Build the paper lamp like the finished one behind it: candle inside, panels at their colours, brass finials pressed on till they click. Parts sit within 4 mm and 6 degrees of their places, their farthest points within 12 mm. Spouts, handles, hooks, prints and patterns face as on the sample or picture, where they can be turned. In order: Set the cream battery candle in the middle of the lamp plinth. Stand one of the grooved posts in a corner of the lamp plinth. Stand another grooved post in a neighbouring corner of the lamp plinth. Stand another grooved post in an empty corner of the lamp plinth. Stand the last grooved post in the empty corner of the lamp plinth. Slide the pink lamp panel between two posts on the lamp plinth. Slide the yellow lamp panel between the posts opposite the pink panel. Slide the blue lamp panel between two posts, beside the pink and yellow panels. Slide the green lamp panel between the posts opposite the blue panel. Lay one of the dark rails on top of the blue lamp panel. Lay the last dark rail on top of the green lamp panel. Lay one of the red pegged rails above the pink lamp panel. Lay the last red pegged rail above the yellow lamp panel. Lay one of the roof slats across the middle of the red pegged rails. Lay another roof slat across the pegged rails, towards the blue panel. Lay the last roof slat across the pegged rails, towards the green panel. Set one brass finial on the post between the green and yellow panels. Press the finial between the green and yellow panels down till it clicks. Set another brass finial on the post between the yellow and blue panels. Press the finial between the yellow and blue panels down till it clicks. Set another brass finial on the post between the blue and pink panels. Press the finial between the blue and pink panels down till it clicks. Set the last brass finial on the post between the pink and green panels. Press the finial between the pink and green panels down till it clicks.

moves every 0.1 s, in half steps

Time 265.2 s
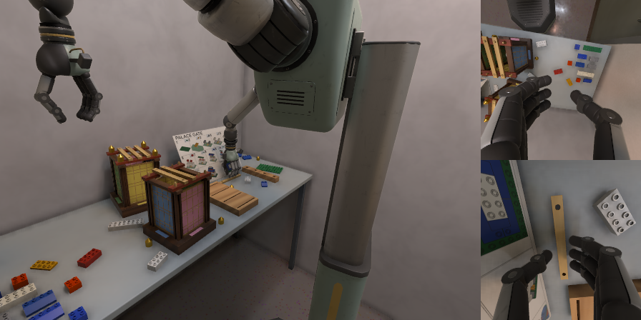C522 R491644577500600500575500434026t500477645i523522646m500521646r477521646e531521537 L407534390500600500443500418030t500525645i523477647m500477647r477476647e443447325

hold
R504510496
R506522496
R506528496
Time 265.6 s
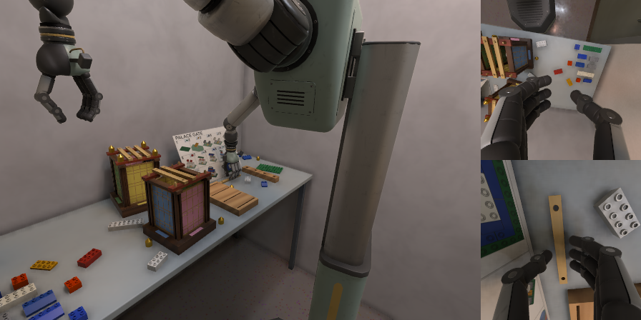C522 R491648577500600500575500434026t500477645i523522646m500521646r477521646e531523535 L407534390500600500443500418030t500525645i523477647m500477647r477476647e443447325

R504524498
R504514496
hold
Rt500503500i500497500m500498500r500498500
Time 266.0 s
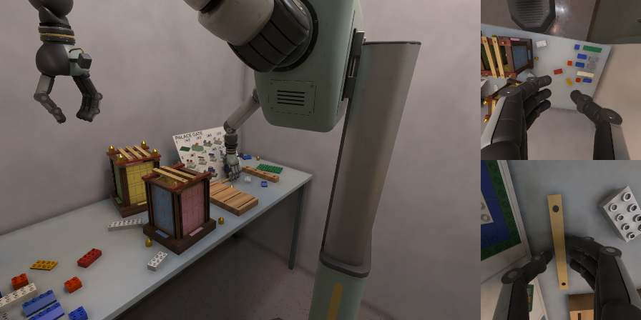C522 R491650577500600501575500434025t500478645i523521646m500521646r477521646e529527533 L407534390500600500443500418030t500525645i523477647m500477647r477476647e443447325

Rt500505500i500496500m500496500r500496500
Ri500496500
Rt500505500i500496500m500496500r500496500
Rt500505500i500496500m500496500r500496500
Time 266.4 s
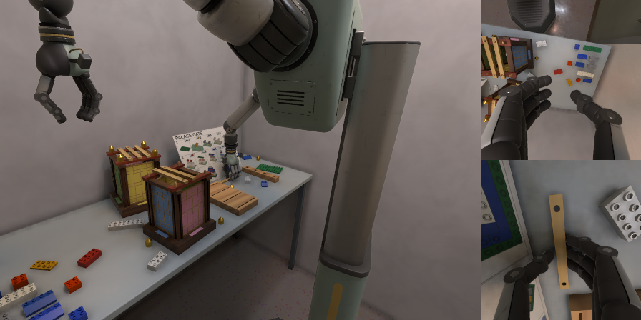C522 R491650577500600501575501434018t500481645i523517646m500517646r477517646e529527533 L407534390500600500443500418030t500525645i523477647m500477647r477476647e443447325

R506502494t500505500i500496500m500496500r500496500
Rt500505500i500496500m500496500r500496500
Rt500501500i500495500m500499500r500496500
Rt500503499i500499500r500500499
